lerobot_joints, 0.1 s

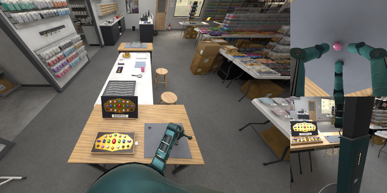R joints 51 11 94 -19 -70 -151, 324 -347 43, 0 1 -100, -20 98 1, 42, tips 0 -30 153, 25 15 152, -26 15 153. Torso joints 791. Base. Head -19 45. Camera 106 -28 833, 67 -23 -71, -33 -94 0
{"j1.pos": 50.5, "j2.pos": 11.2, "j3.pos": 93.6, "j4.pos": -18.5, "j5.pos": -69.8, "j6.pos": -150.8, "grip.pos": 29, "thumb_x.pos": 0.0, "thumb_y.pos": -29.7, "thumb_z.pos": 152.5, "index_x.pos": 25.3, "index_y.pos": 14.6, "index_z.pos": 152.2, "middle_x.pos": -25.6, "middle_y.pos": 14.8, "middle_z.pos": 152.7, "t1.pos": 791.5, "forward.pos": 0.0, "left.pos": 0.0, "turn_left.pos": 0.0, "pan.pos": -19.4, "tilt.pos": 45.0}

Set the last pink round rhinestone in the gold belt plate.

{"j1.pos": 50.6, "j2.pos": 11.5, "j3.pos": 92.3, "j4.pos": -19.0, "j5.pos": -68.6, "j6.pos": -150.3, "grip.pos": 29, "thumb_x.pos": 0.0, "thumb_y.pos": -29.2, "thumb_z.pos": 152.3, "index_x.pos": 25.6, "index_y.pos": 14.4, "index_z.pos": 152.1, "middle_x.pos": -26.0, "middle_y.pos": 14.8, "middle_z.pos": 152.8, "t1.pos": 791.5, "forward.pos": 0.0, "left.pos": 0.0, "turn_left.pos": 0.0, "pan.pos": -19.4, "tilt.pos": 45.0}
